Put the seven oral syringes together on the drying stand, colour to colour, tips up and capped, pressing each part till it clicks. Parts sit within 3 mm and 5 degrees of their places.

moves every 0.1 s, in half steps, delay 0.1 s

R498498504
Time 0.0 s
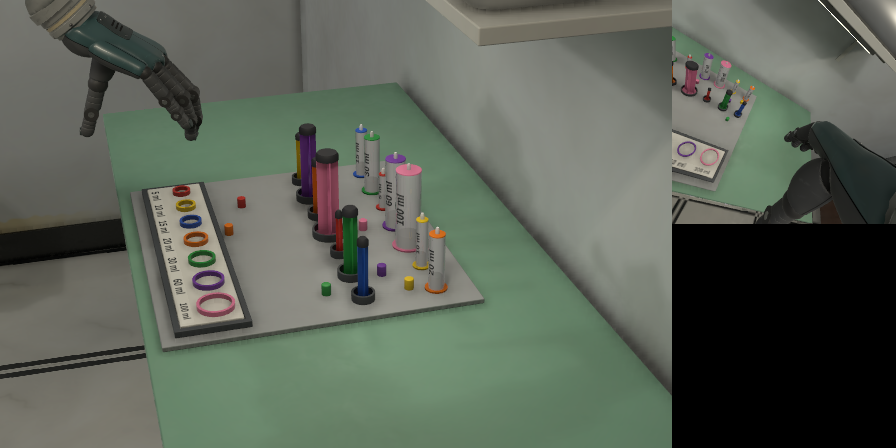C527 R442618544500600500600500501096t515488623i521606624m504606625r487607622l472604602e344577506

hold
Ri501500500r500489501l500498501
Ri502500500m501500500r500458494l502476507
Ri502500500m502500500r502437467l506446496
Rm502500500r503450448l507439468
Rl505462455
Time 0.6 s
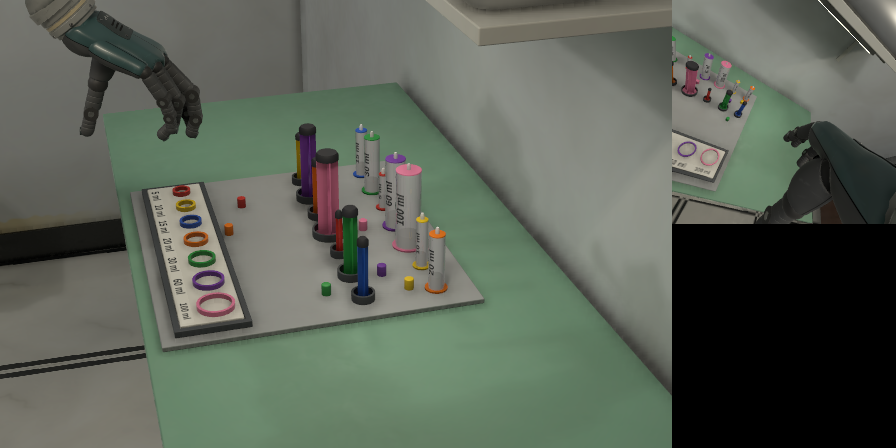C527 R442618544500600500600500501096t515488623i523605624m505606625r488562613l474576609e344576506

Rl501489465
Rl500500486
Rr500501495l501500495
R499500502l501501497
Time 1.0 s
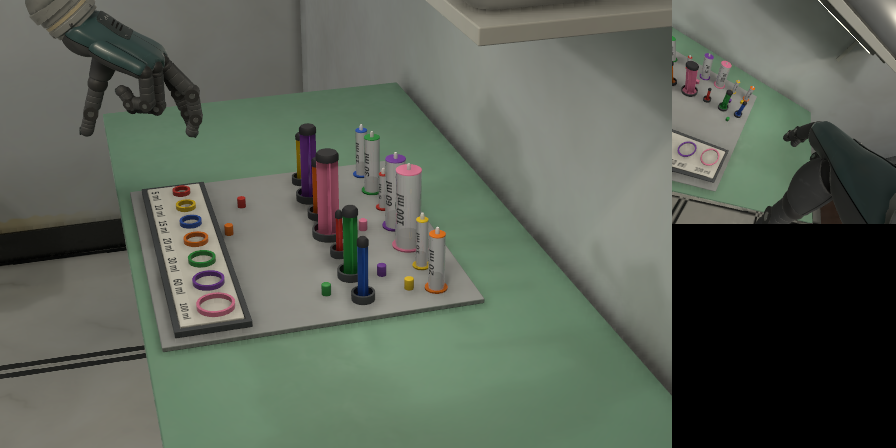C527 R442618544500600500600500501096t515488623i523606624m506606625r490539571l478538563e344576506

R501502498503500499500r500500498l501500498
R506504496505500498500r500500499l500501499e502524490
R509508493508502497500e502534486
R515516491510502498500e510544482
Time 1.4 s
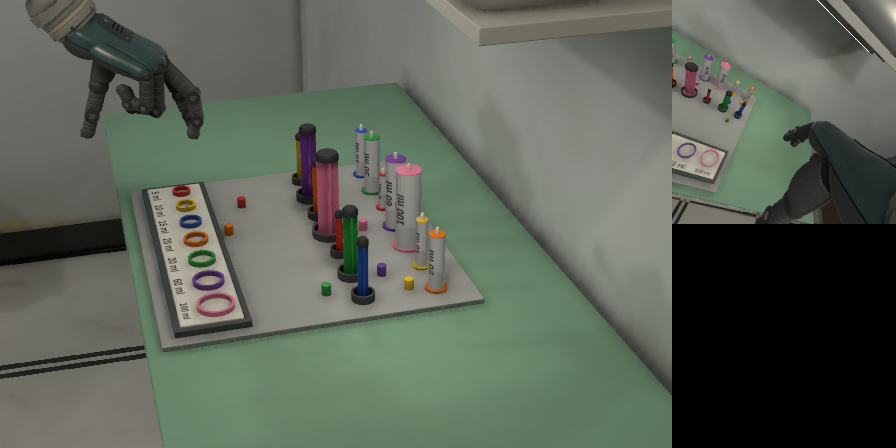C527 R443619544501600502600499501096t515488623i523606624m506606625r490540567l479538560e344578505

R522522490514502497500e515556480
R527528492516500498500e523570477
R534532497519500497500e528574480
R541538505519498497500e538580482
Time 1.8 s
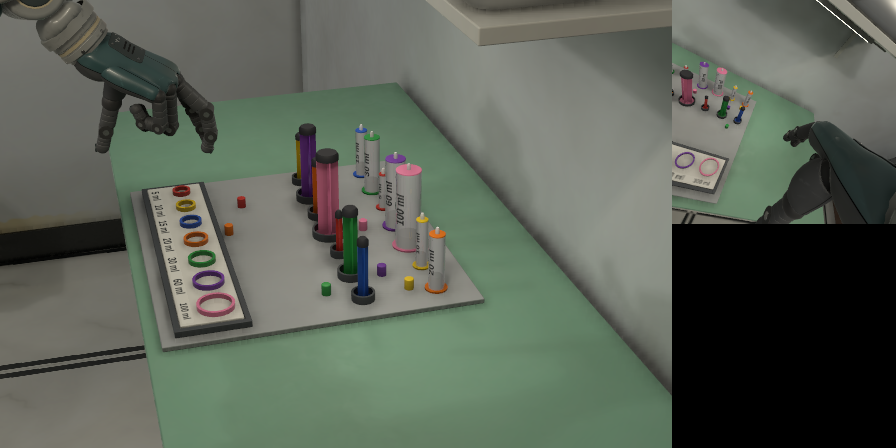C527 R447623541502599511600498500096t515488623i523606624m506606625r490540566l479539560e347589501

R547546516519494497500e549584486
R556550533518492499500
R560552548517488501500e576584500
R565552565514484502500e586576509
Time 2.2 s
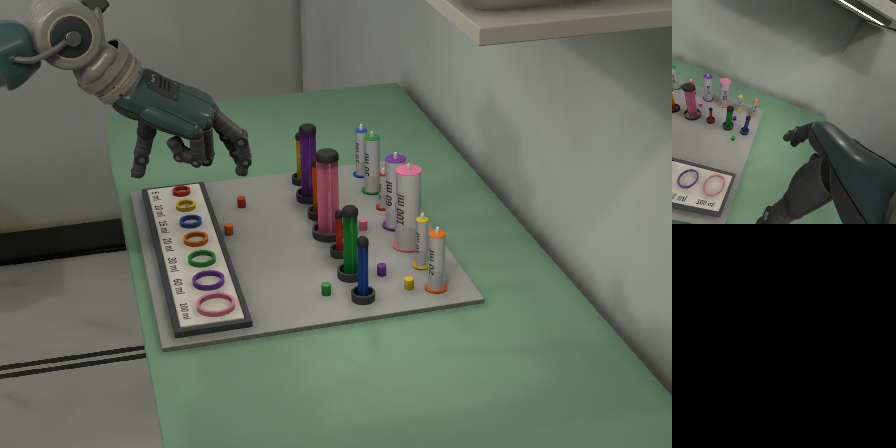C527 R457632544503597525600496503096t515488623i523606624m506606625r490540566l479539560e358607498

R566550583511482500500e595566522
R567544601507478499500e604556532
R565540613503476499500e607542540
R561530622496474498500e608526547
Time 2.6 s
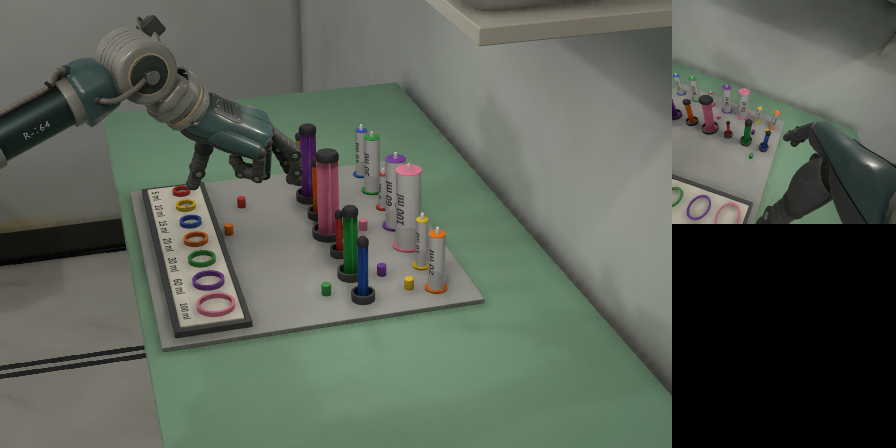C527 R471643560498594533599497516096t515488623i523606624m506606625r490540566l479539560e378622503

R553522630493474497500e607514555
R545516633489472495500e604502562
R538512630485472494500e599496569
R529506624483474493500e588486569
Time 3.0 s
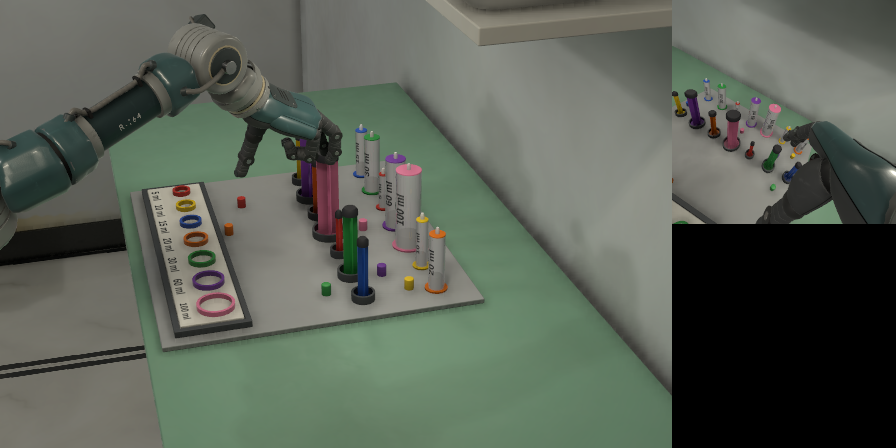C527 R483649586493596528594497535096t515488623i523606624m506606625r490540566l479539560e401625514

R523502614482476492500e579476569
R517498603481478489500e567472566
R511498590481480489500e556470561
R507498575482484490500e543470551
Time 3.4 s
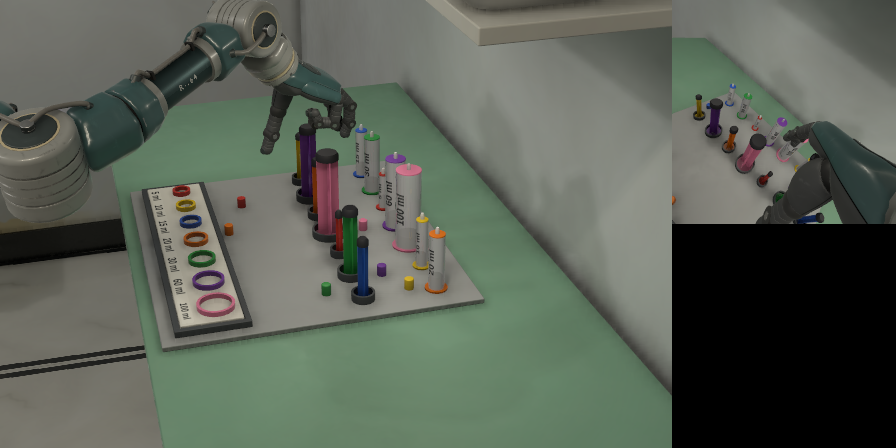C527 R489650609494599514586498551096t515488623i523606624m506606625r490540566l479539560e418621528

R504496561484488491500e535474546
R504496547488490493500e524480534
R501496533492492494500e519484528
R501498518494496498500
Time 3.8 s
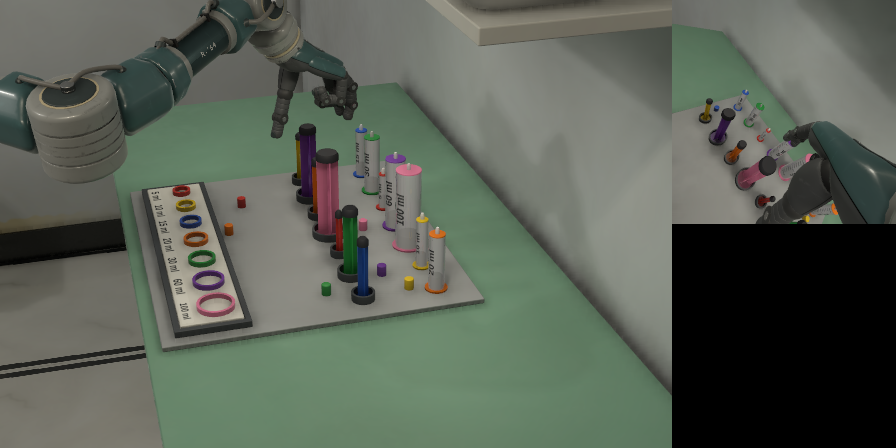C527 R491650621499600502580500559096t515488623i523606624m506606625r490540566l479539560e426615538

R499498508
hold
hold
hold
R497498503
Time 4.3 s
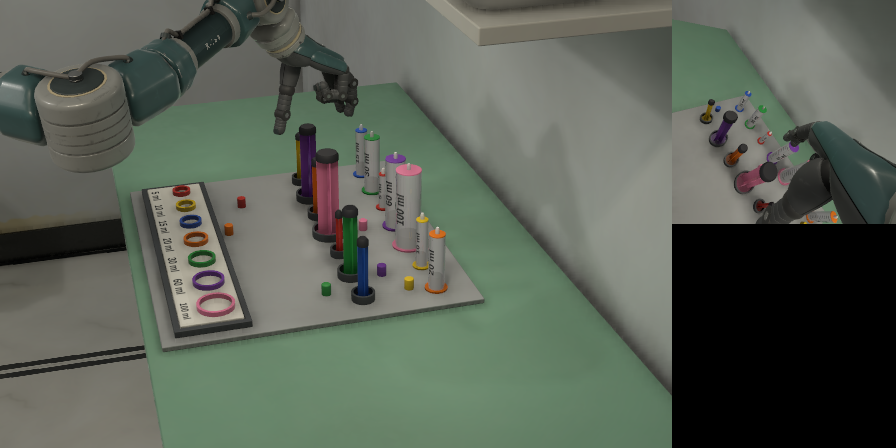C527 R491649623499600500579500561096t515488623i523606624m506606625r490540566l479539560e427614540

R496498505
hold
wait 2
R507514505t500505501i500491501m500494500
R517530507499500497500t500511501i500486501m500489500
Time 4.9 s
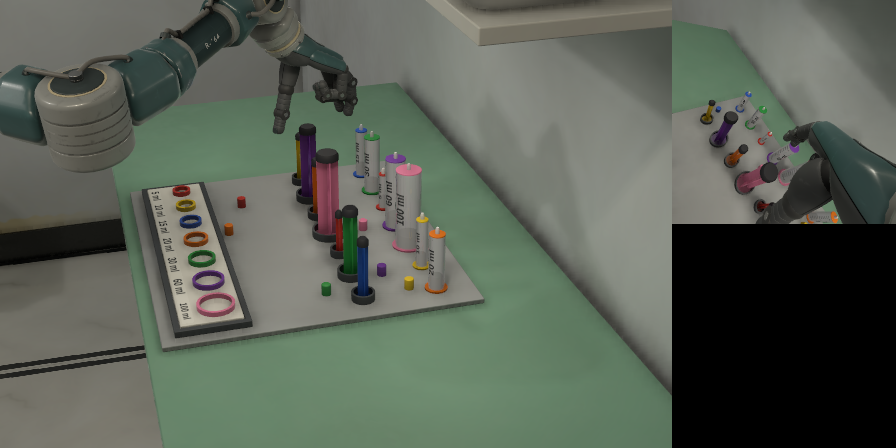C527 R491649624500600500579500561096t515488623i523605624m506606625r490540566l479539560e427614540

R522538510t500511501i501486500m500488500
R518532508t500513500i501489500m500488500
R511520505t500512500i500488500m500488500
Rt500512500i500489500m500488500
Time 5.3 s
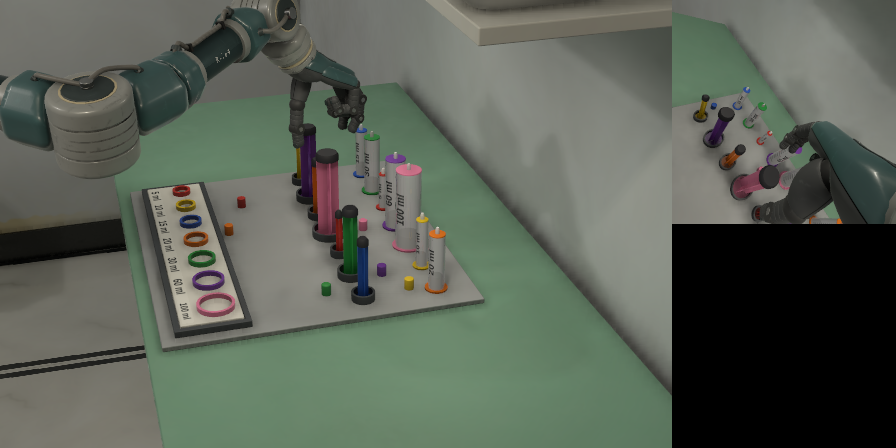C527 R495656625500600500579500561071t515503624i524587625m506591625r490540566l479539560e429617543

Rt500511500i500495500m500489500
Rt500504500i500496500m500495500
Rt500503500i500498500m500496500
Rt500505500i500496500m500496500l500500499
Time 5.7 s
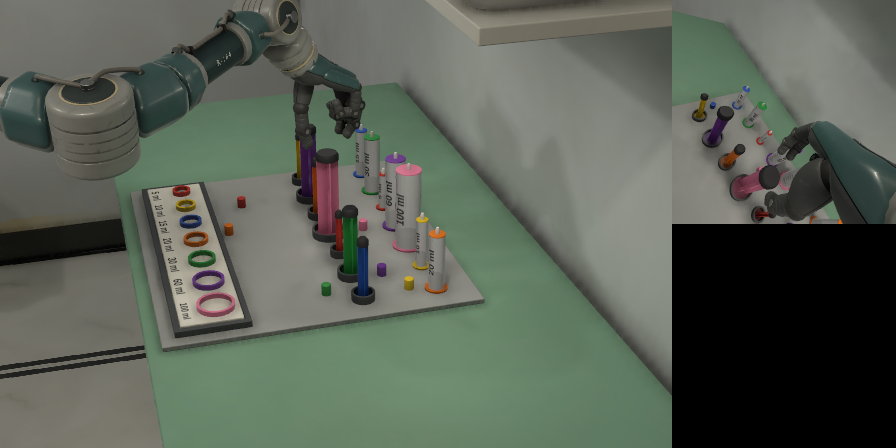C527 R496657625501600500579500561050t515514624i524578625m506579625r490540566l479539560e429617543

R497502501t500501500i500499500m500498500
R497510501t500508499i500496499m500496499r500500499
R497520501t500499500i500501500m500501500
R499528502t500499500
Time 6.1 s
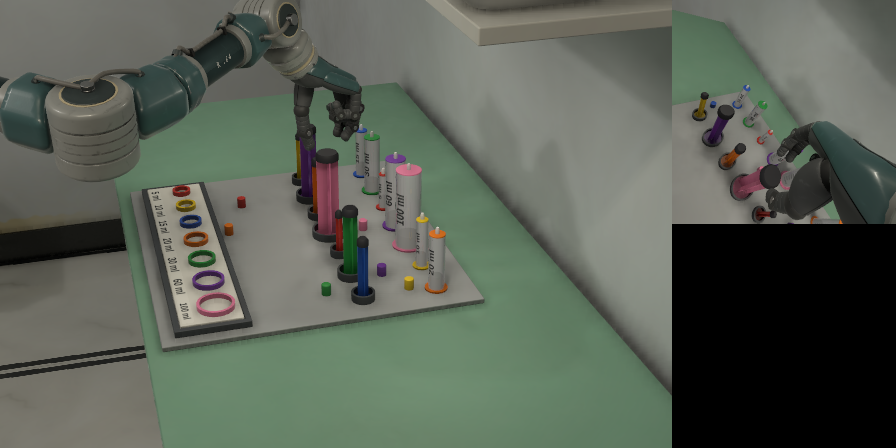C527 R496658625500600500579500561041t515519624i524575625m506575625r490540566l479539559e429618543

R499530502
R499526502r500500501
R497516503
hold
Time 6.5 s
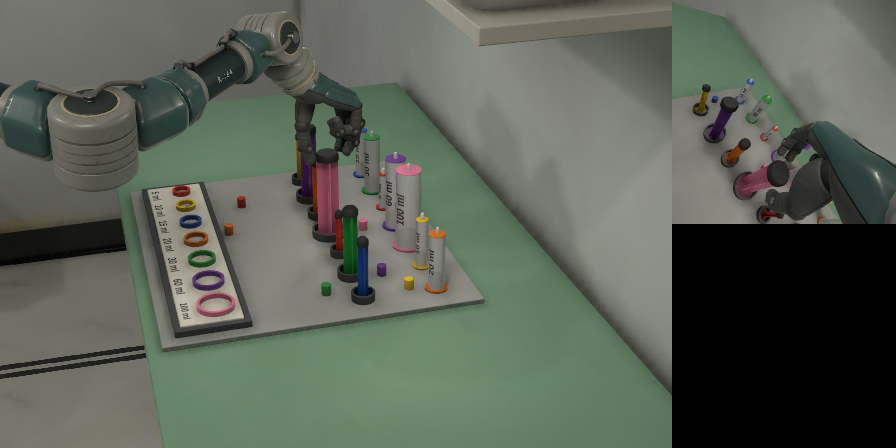C527 R496664625500600500579500561046t515517624i524577625m506577625r490540566l479539559e428621543

R497500501
hold
Rt500505500i500495500m500495500
hold
Rt500505500i500495500m500495500
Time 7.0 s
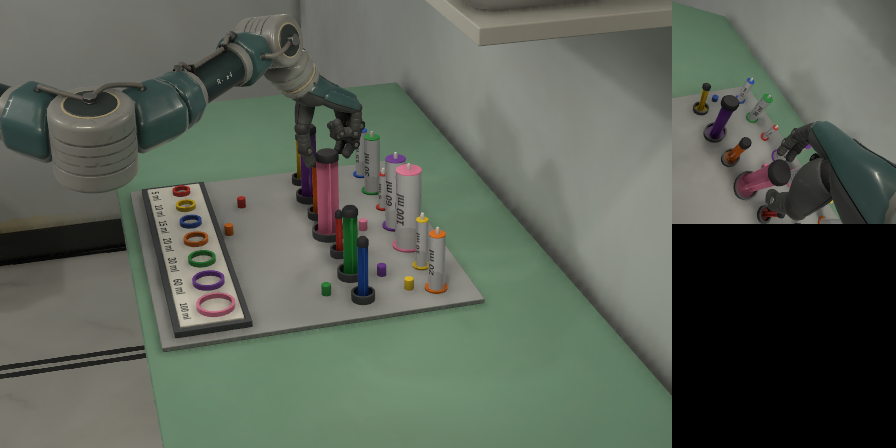C527 R496664624501600500579500561044t515517624i524576625m506576625r490540566l479539559e428621543

Rt500504500i500495500m500495500
Rt500504500i500495500m500495500
Rt500504500i500495500m500495500
Rt500501500i500495500m500495500
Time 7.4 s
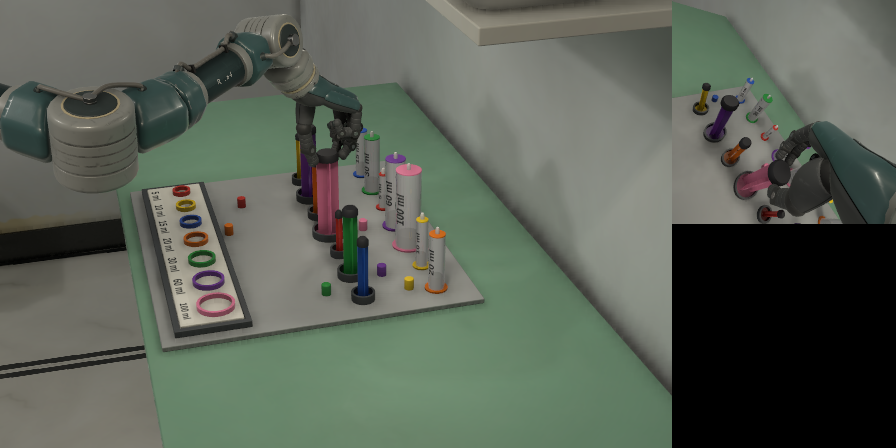C527 R496664624500600500579500561031t515523624i524569625m506569625r490540566l479539559e428621543

Rt500503499i500499499m500499499
Rt500509498i499497499m500497498r500500498l500500499
Rt501515497i499495499m500496498r500500497l501500497
Rt501515497i499494499m500494498
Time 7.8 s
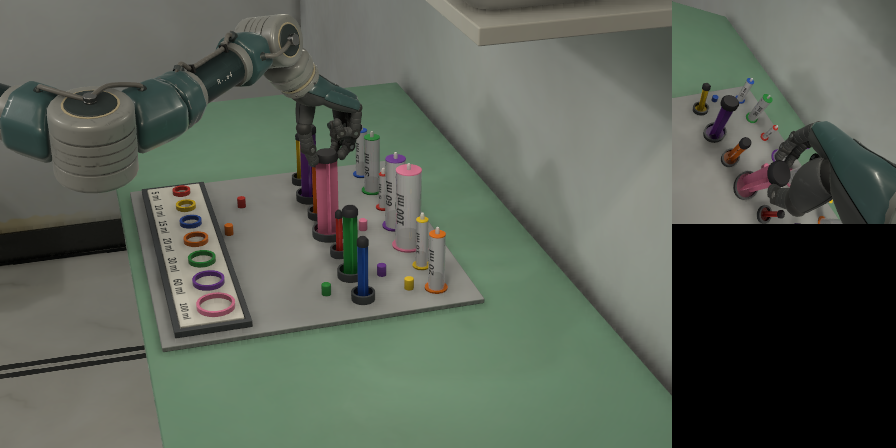C527 R496664624501600500579500561029t515523624i524567625m506568625r490540566l479539559e428621543

Ri499492498m500493498r500500497l501501497
Rm500492498r500500497
Rr500500497l500500498
Rr500500497l500500498
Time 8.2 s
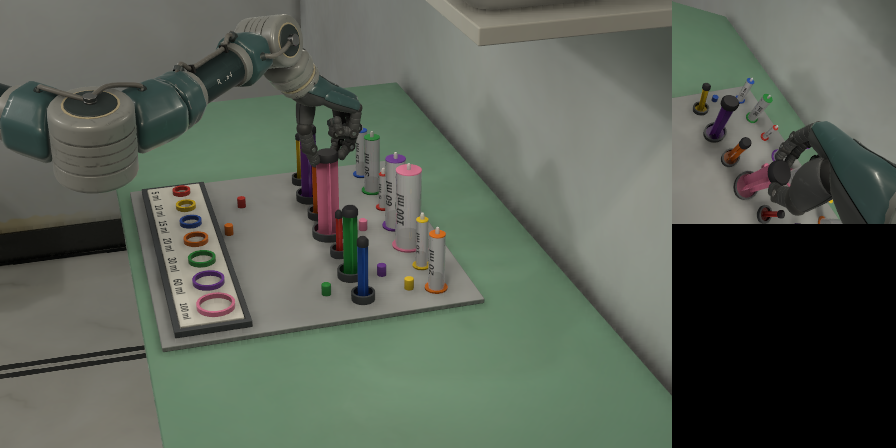C527 R496664624501600500579500561027t515525624i524567625m506567625r490540562l479540555e428621543

R497488503
R497470503r500501497l500501498
R493446495
R486428481e493464482
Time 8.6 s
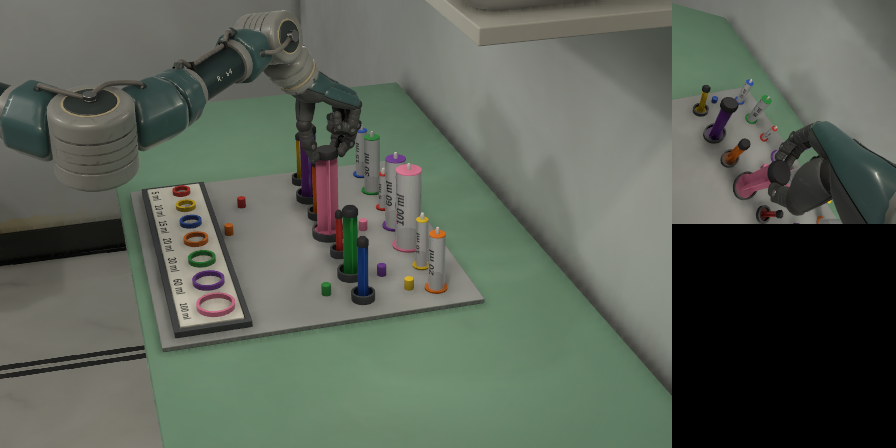C527 R496662624501600500579500561027t515525624i524567625m506567625r491540559l479540553e428620543

R473430458r499501498l500501499e477464457
R457446433
R446472413
R442488407r500502499
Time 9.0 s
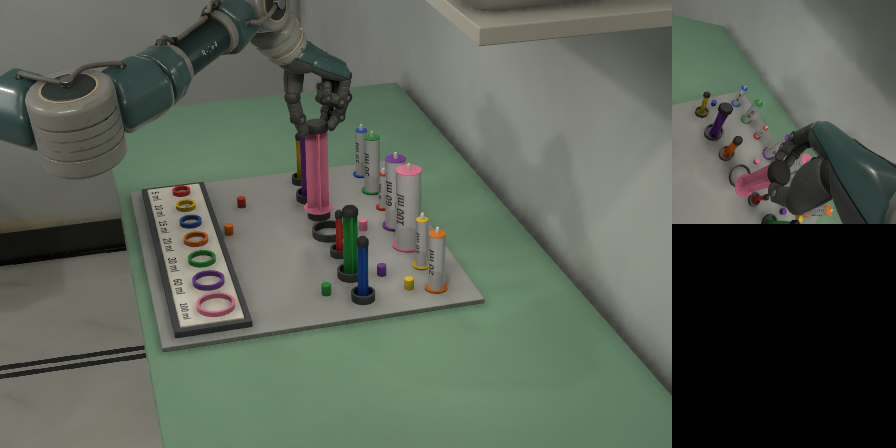C527 R489648614501600500579499561027t515525624i524567625m506567625r490541556l478541551e421614531

R442502407
R442510407
R442514407
R442514407e410496435
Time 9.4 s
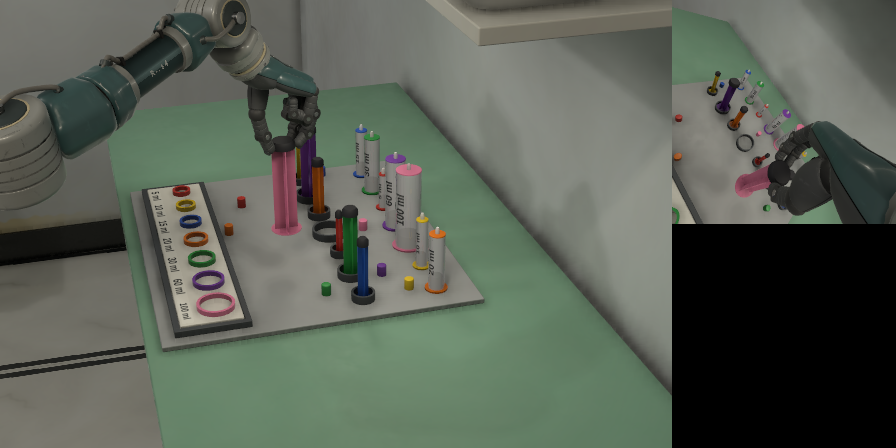C527 R479649597501600500579499561027t515525624i524567625m506567625r490543556l478541551e409615519

R444516413
R447522416
R457524433
R473524458
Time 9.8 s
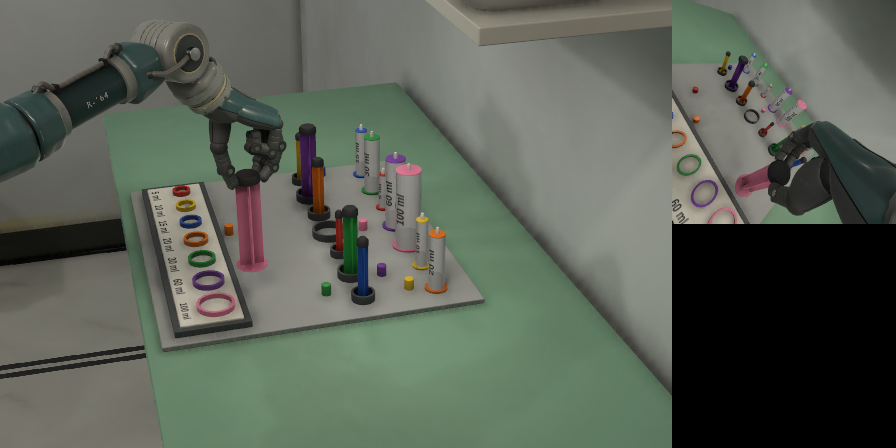C527 R468652578501600500579499561027t515525624i524567625m506567625r490543556l478541551e390615507

R486520483
R495512496
R497504501
R497500501
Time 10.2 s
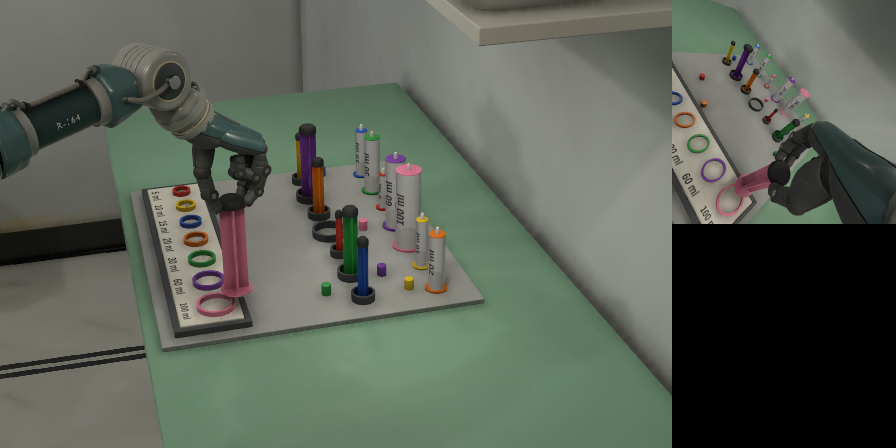C527 R464657572501600500579500561027t515525624i524567625m506567625r490543556l478541551e384615504

hold
hold
hold
hold
R489498500
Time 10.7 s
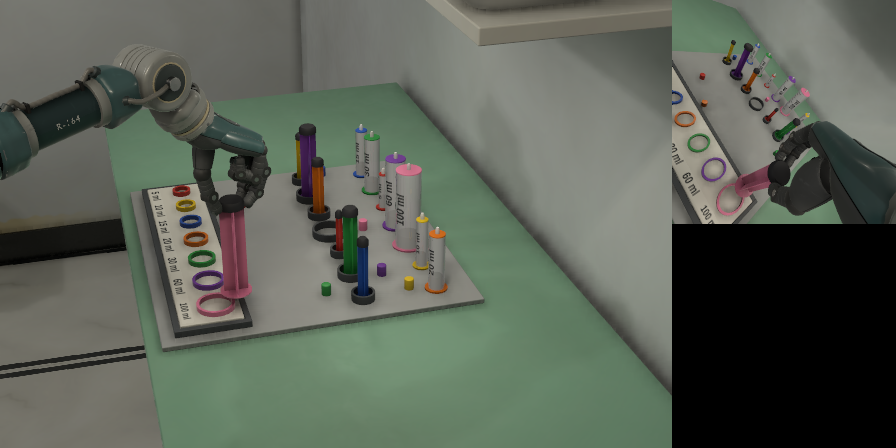C527 R464657572501600500579500561027t515525624i524567625m506567625r490543556l478541551e383615504

R480498496
R469500491
R465502489
R472504494
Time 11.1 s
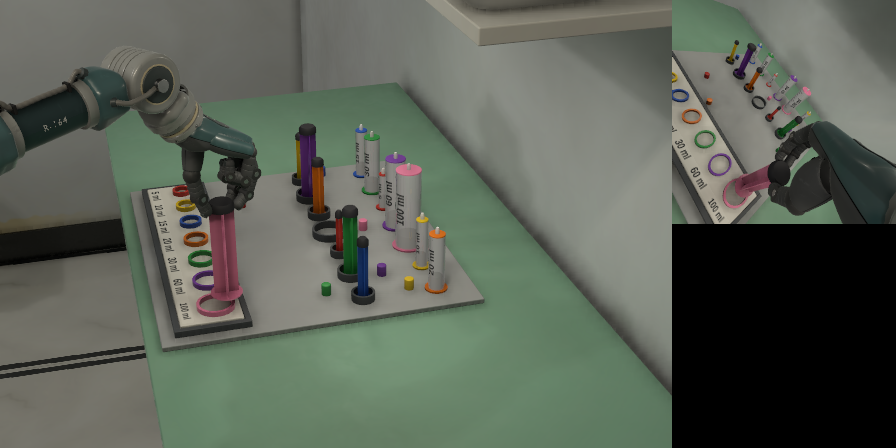C527 R460657570501600500579500561027t515525624i524567625m506567625r490543556l478541551e380615502

R484506497
R493508501
R497510501
R497510503
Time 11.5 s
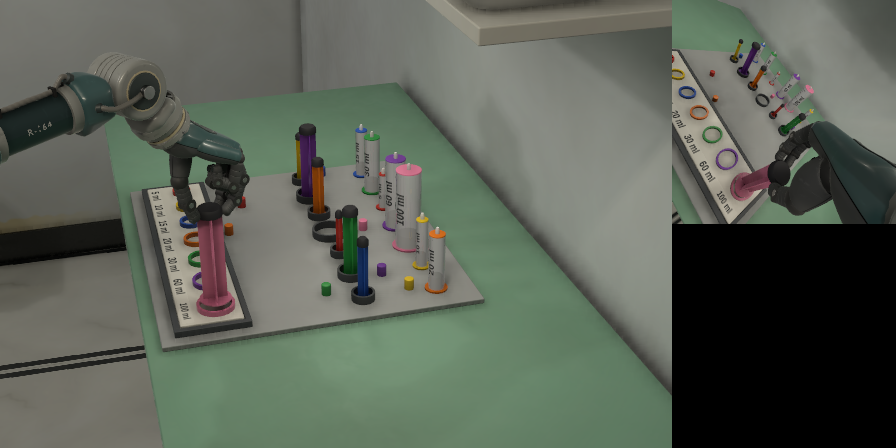C527 R457659570501600500579500561027t515525624i524567625m506567625r490543556l478541551e376614501

R497510501
R497508503
R499508502
hold
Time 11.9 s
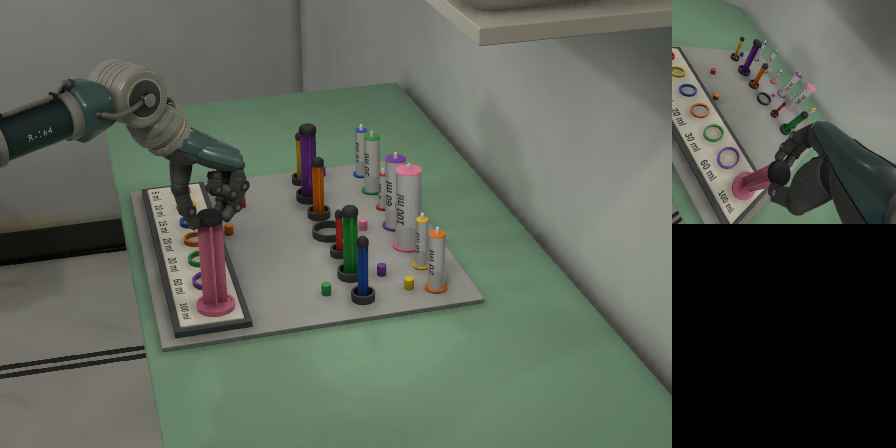C527 R457661570501600500579500561027t515525624i524567625m506567625r490543556l478541551e376615501

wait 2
Rt501507499i500496500m500496499
R497502503t500501500i500499500m500499500
Rt500499500i500501500m500501500
R496502505t500499500i500502500m500502500
R487504514t500498500i500503500m500503500
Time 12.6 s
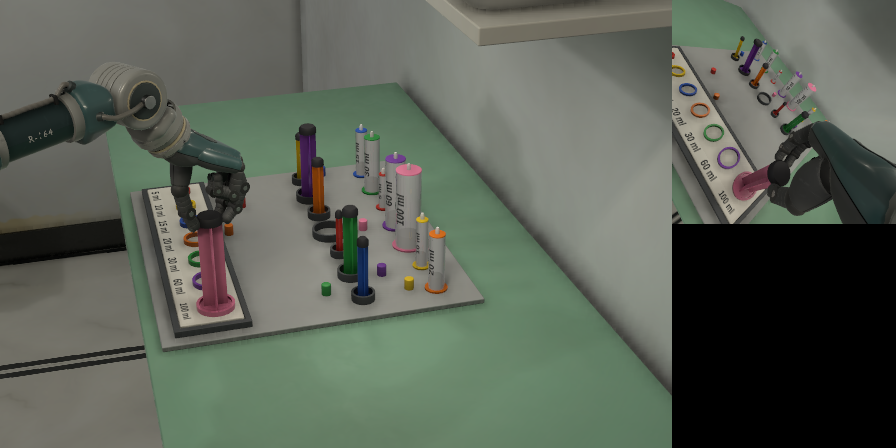C527 R457661570501600500579500561030t515523625i524568626m506568626r490543556l478541551e376615501

R476504525t500498500i500503500m500503500
R461508525t500492500i500508500m500509500r500498504l500499502
R456510516t500488500i500513500m500513500r500499503l500498505
R462512503t500488500i500513500m500513500r500498507
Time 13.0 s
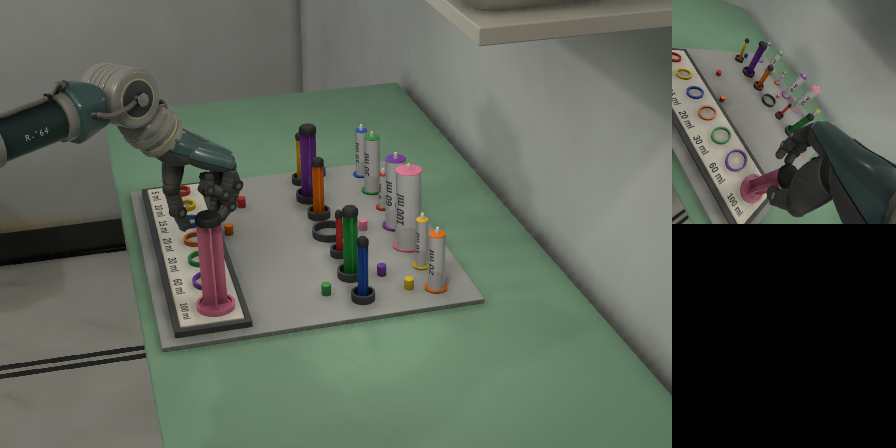C527 R453662573501600500579500561038t515520625i524572626m506573626r490543557l478541552e375615501

R476512494
R490516493r500500504l501500502
R496518498r500500502
R497520501r500500502l500500502
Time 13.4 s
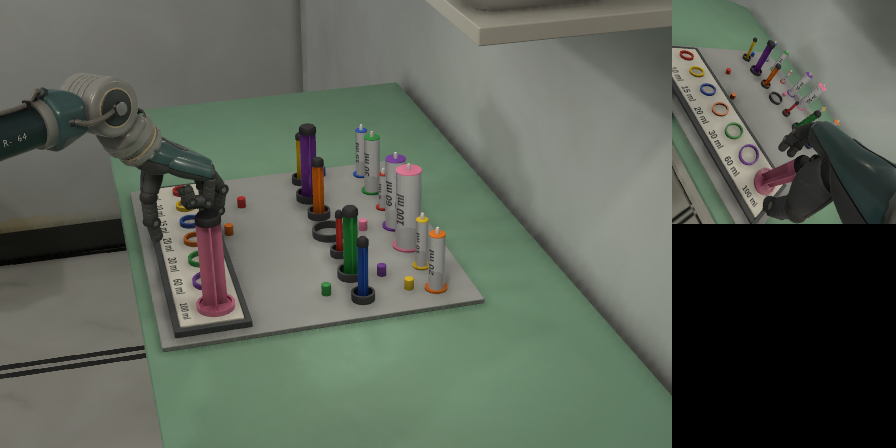C527 R448665572501600500579500561062t515508625i524585626m506585626r490541563l478539557e370614500

R496524500l500500502
R494526499r500500502
R494534498501500503500r500500502
R494534498
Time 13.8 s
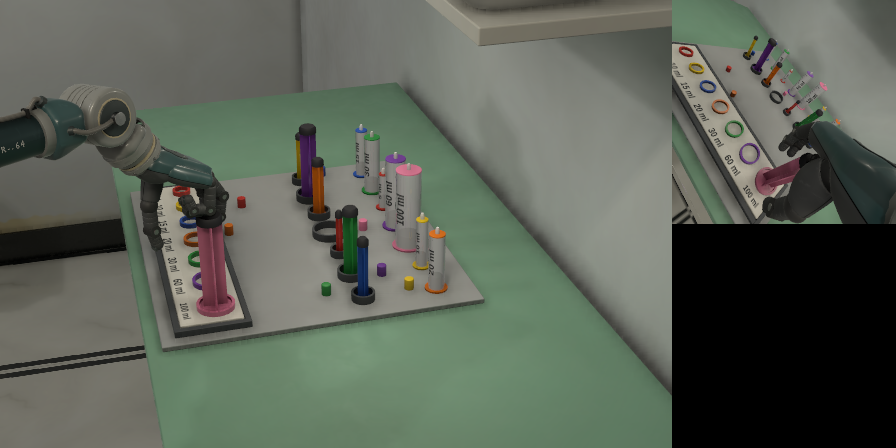C527 R448668572503600500579498561063t515508625i524585626m506586626r490540565l478539559e370615500

R494534498
hold
Rr499500501
R494534499
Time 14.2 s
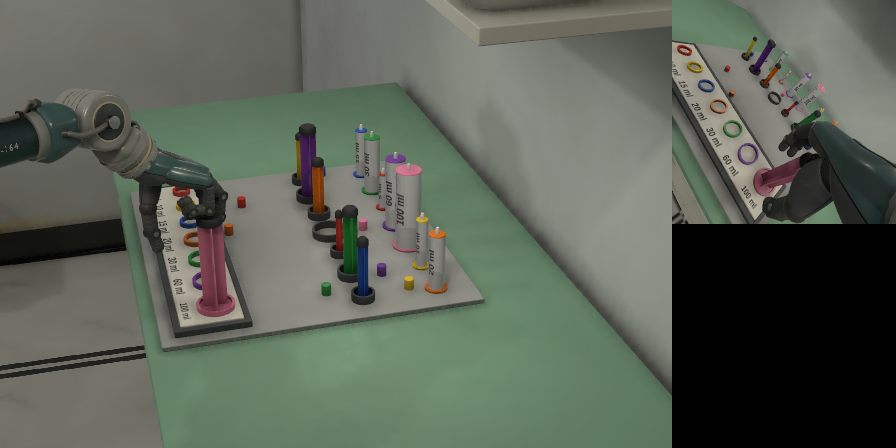C527 R448668572506600500579495561063t515508625i524585626m506586626r490540566l478539559e369614500

R494538499
R493544497
hold
hold
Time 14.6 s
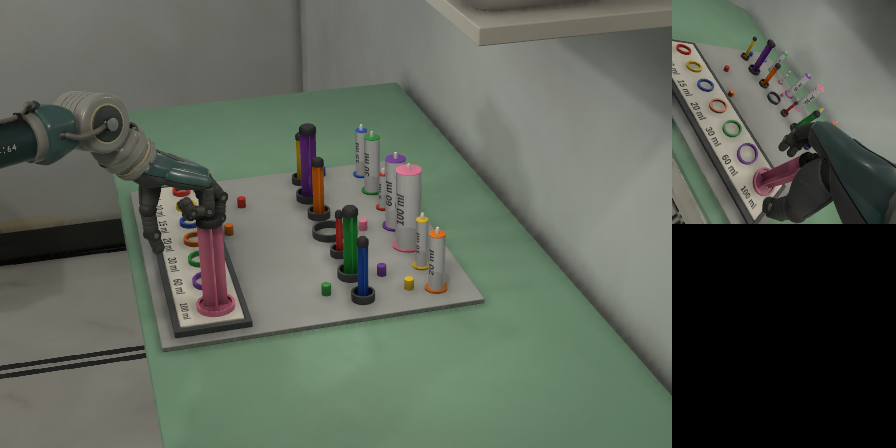C527 R448668572508600500579494561063t515508625i524585626m506586626r490540566l478539559e368614500

R494542499
hold
R494540499r501499500
R494522499
R494496499
R494456498r500500499
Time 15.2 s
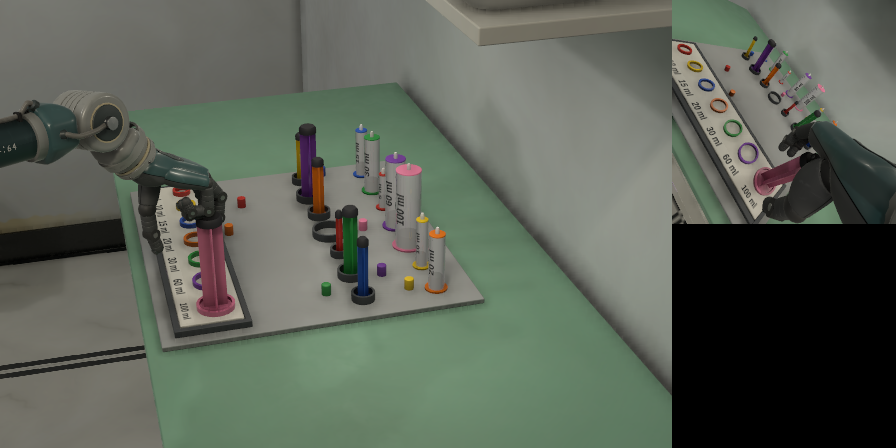C527 R448668572506600499579496561063t515508625i524585626m506586626r490540567l478539559e368614500

R496412498t500502500i500498500m500497500
R498384504t500508500i500493500m500491500
R502382505499500502500t500511500i500489500m500499500
R510396507t500503500i499499500m500499500e533484505
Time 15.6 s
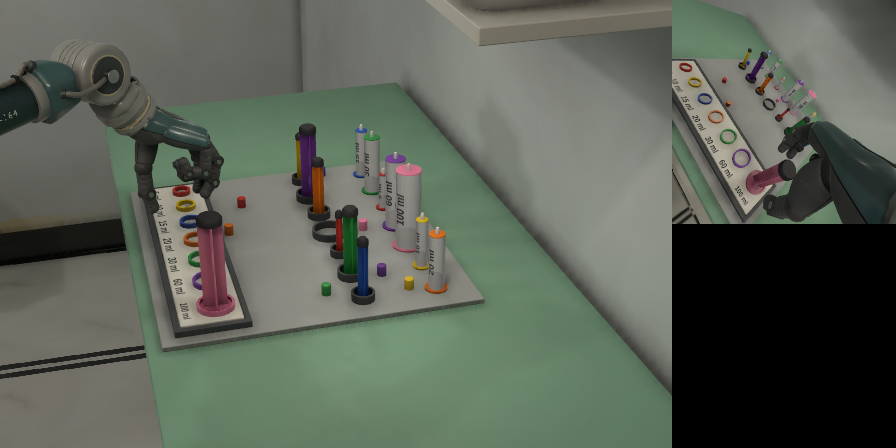C527 R447651571501600500579499561053t515512625i524581626m506580626r490540566l478539559e369613500

R522418510t500508499i499497499m500495499r500501498l501500499e542486509
R540458524t500502500i500497500m500494500r500501500l500500501e557494514
R552496542t500503500i500495500m500494500e574502521
R555520569t500502500i500499500m500499500r500500501l500500501e584508532
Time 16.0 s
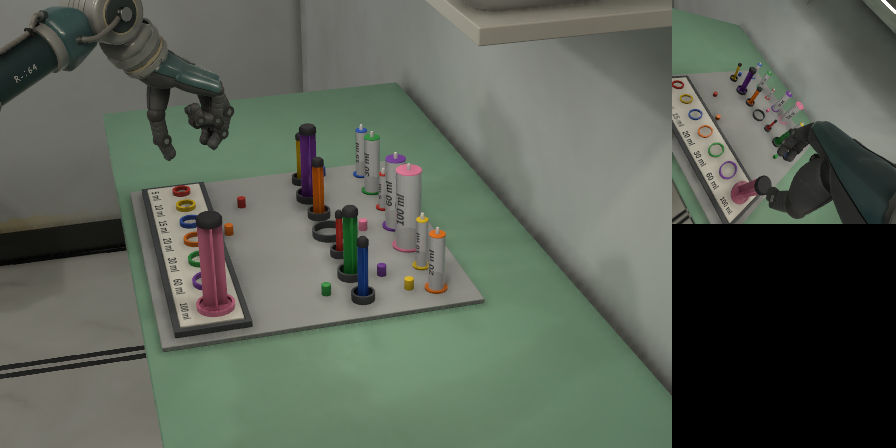C527 R453637574501600500579499561042t515519624i524575626m506577626r490541566l479539559e378610502

R552526592t500509499i500496499m500496499r500500498l500500498e592510540
R545528607t500501500i500499500m500498500r500499500l501500500
R540530609t500498500m500499500
R536530609i500501500r500500501
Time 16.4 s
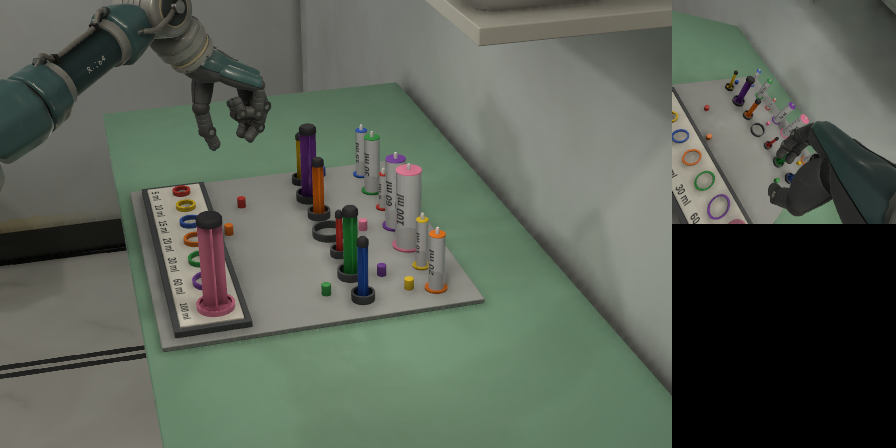C527 R465643593500600500579500561035t515523624i524573625m506574625r490540565l479539559e397612510

R536528607
R538528610e578510573
R538528610
R538528610
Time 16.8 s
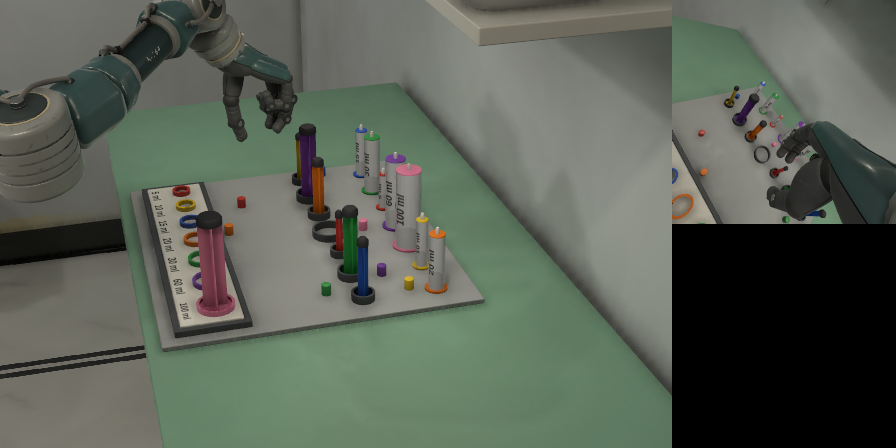C527 R473649615500600500579500561039t515520624i524573625m506574625r490540566l479539560e416615525

R536528607
R536528607
R536528607e548508595
R537528605
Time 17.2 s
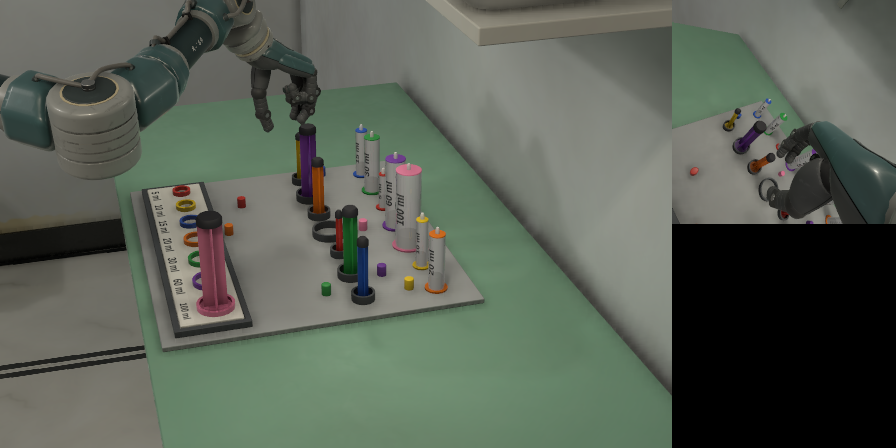C527 R481655637500600500579500561039t515520624i524573625m506574625r490540566l479539560e429617544

R535524596
R526518576
R517512551
R507506525
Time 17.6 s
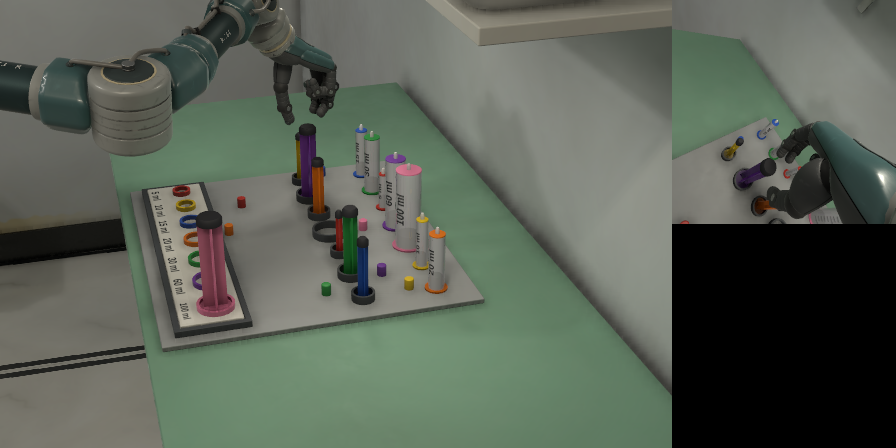C527 R488660654500600500579500561039t515520624i524573625m506574625r490540566l479539560e436619562

R501502509
hold
hold
R499506502
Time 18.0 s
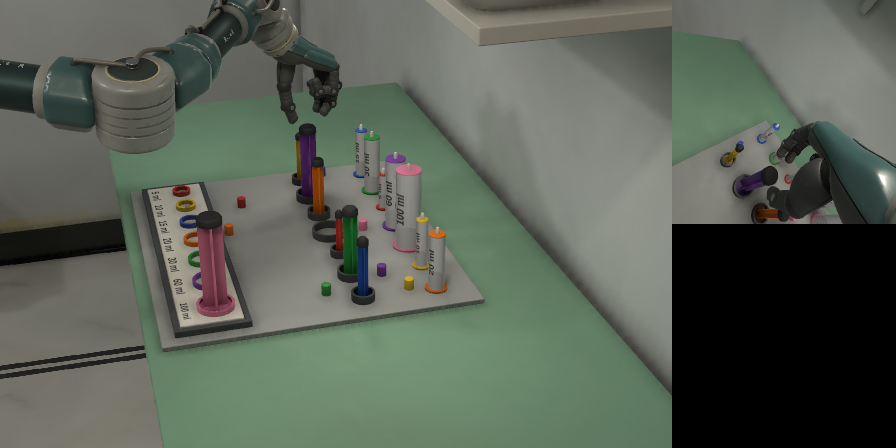C527 R489660656501600500579500561039t515520624i524573625m506574625r490540566l479539560e437620565

R499514502
R498524504
R497528503
R497526503
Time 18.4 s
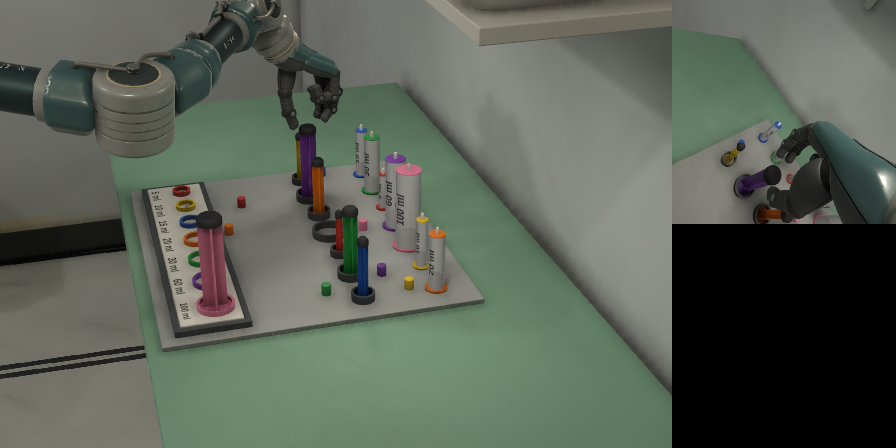C527 R489664656501600500579500561039t515520624i524573625m506574625r490540566l479539560e437621565

R497518501
R497510501
hold
hold
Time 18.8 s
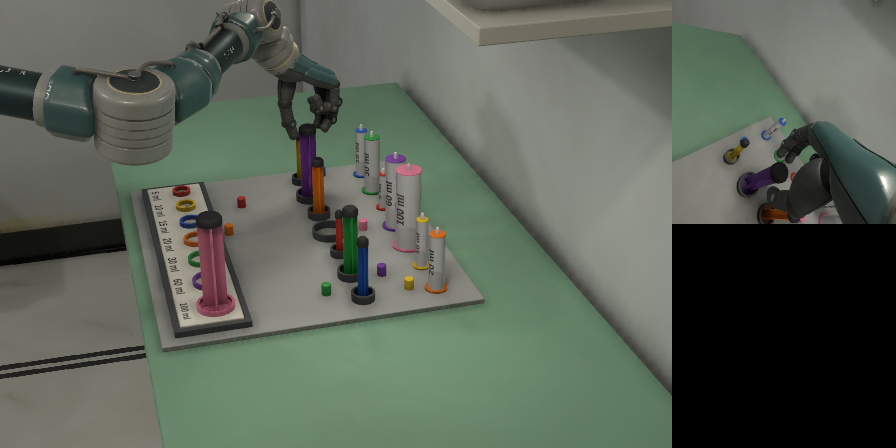C527 R489667656501600500579500561039t515520624i524573625m506574625r490540566l479539560e436623565

Rt500503500i500498500m500497500
Rt500505500i500496500m500495500
Rm500495500
Rt500504500i500496500m500495500
Rt500503500i500496500m500495500
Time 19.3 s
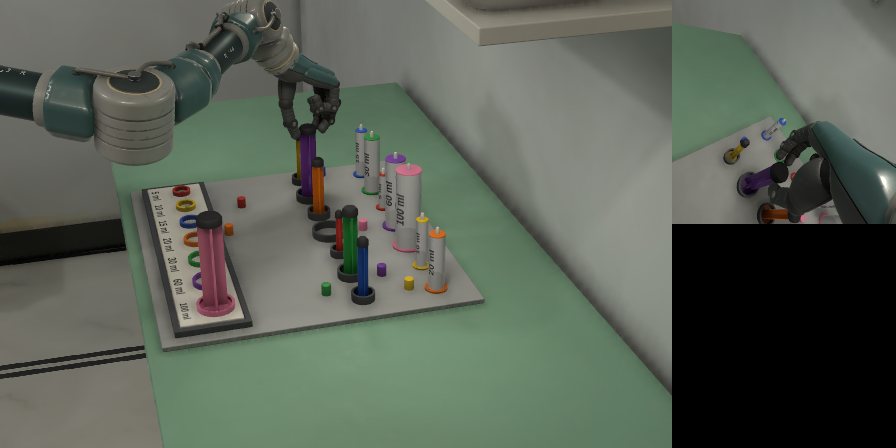C527 R489667656501600500579500561030t515524624i524570625m506569625r490540566l479539560e436623565

Rt500503500i500496500m500495500
Rt500504500i500496500m500495500
Rt500504500i500496500m500495500
Rt500499500i500496500m500500499
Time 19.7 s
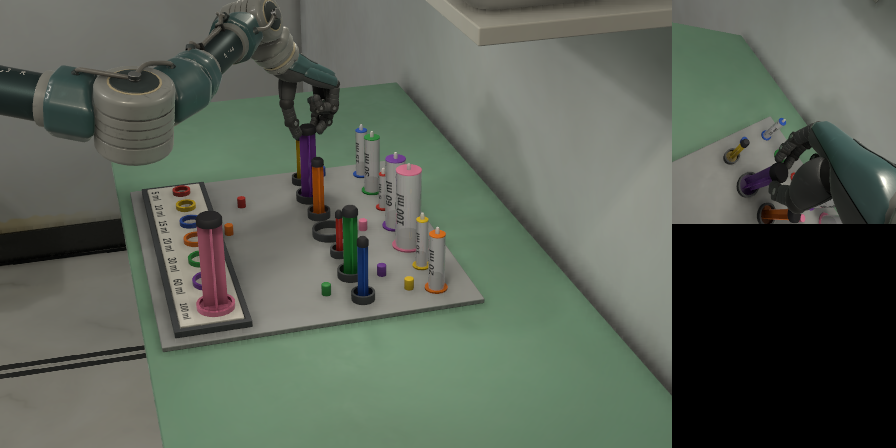C527 R489667656501600500579500561023t515527624i524565625m506564626r490540566l479539560e436623565

Rt500503499i500499500m500498499
Rt500510498i499498499m500496498r500500498l500500498
Rt501515496i499497498m500494498r500500497
Rt501511498i499497499l500500497
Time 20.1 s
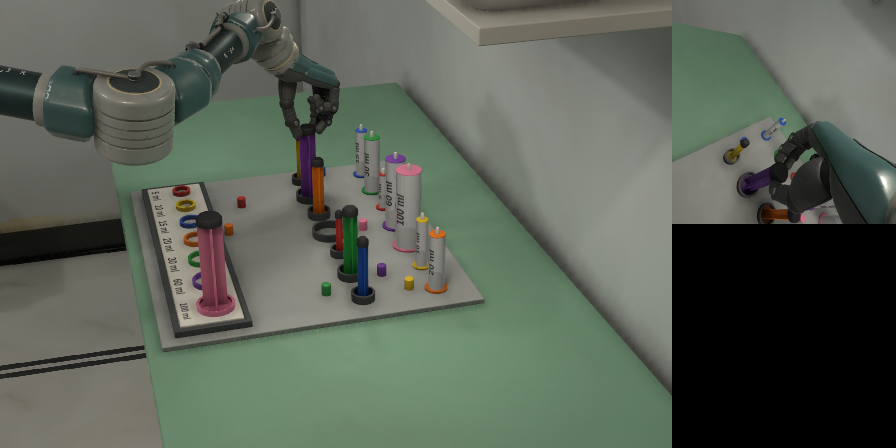C527 R489667656501600500579500561021t515528624i524564625m506563625r490540565l479540559e436623565

Ri500495499r500500497
Rr500500497l501500498
Rr500500497l501501498
hold
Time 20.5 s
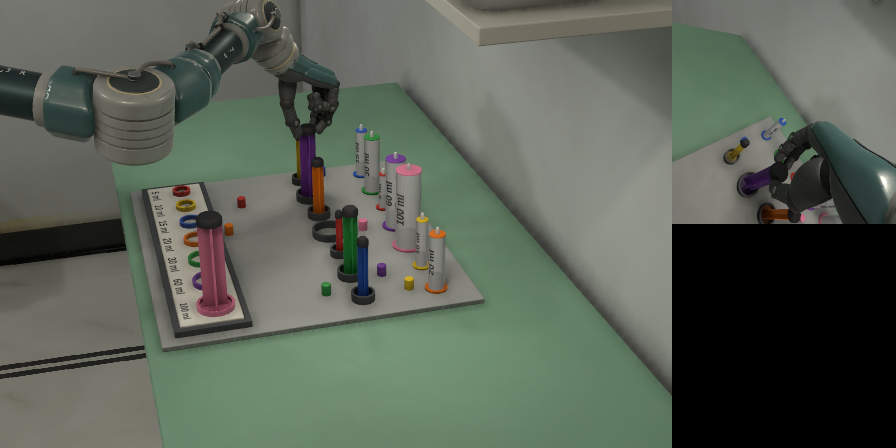C527 R489667656501600500579500561021t515528625i524564625m507563625r491540561l479540555e436623565

R499496502t501511497r500500497l500500498
R499478502
R495458502r499501497l500500498e503476499
R481444498e501470492
R467446490e499470482
